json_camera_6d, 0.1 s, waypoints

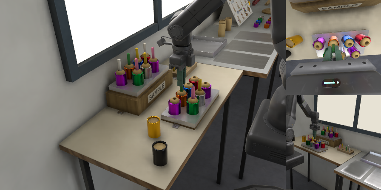R 146 -49 1027, 6 86 50, 52 -46 72, 11. Base. Camera 607, -7 -86 -50
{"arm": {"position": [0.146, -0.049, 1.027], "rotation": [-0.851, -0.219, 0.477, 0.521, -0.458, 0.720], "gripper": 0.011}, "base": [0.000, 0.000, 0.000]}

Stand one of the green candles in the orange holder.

{"arm": {"position": [0.146, -0.048, 1.028], "rotation": [-0.848, -0.218, 0.483, 0.526, -0.457, 0.717], "gripper": 0.022}, "base": [0.000, 0.000, 0.001]}
